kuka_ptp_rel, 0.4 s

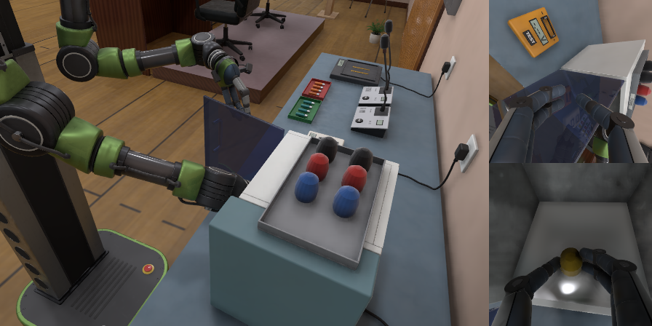R joints -24 25 45 57 -33 53, 689 69 858, 68 7 -73, 10 -99 0, 25, tips 0 -20 146, 12 22 147, -12 23 147. L joints 36 -16 116 82 -70 97, 485 274 1036, 63 -35 -70, 55 -44 71, 16, tips 0 17 145, 12 -16 147, -12 -16 147. Torso joints 751. Camera 769 -449 1481, -27 73 -63, 92 39 6

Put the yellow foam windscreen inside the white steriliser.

R: PTP_REL {A1 0.00, A2 -0.03, A3 0.06, A4 -0.03, A5 -0.01, A6 0.04}
R: GRIP(51.9)
R: SET_thumb({thumb_x 0.0, thumb_y -17.9, thumb_z 0.5})
R: SET_index({index_x 0.0, index_y 14.9, index_z 1.1})
R: SET_middle({middle_x 0.0, middle_y 14.8, middle_z 0.8})
L: GRIP(16.0)
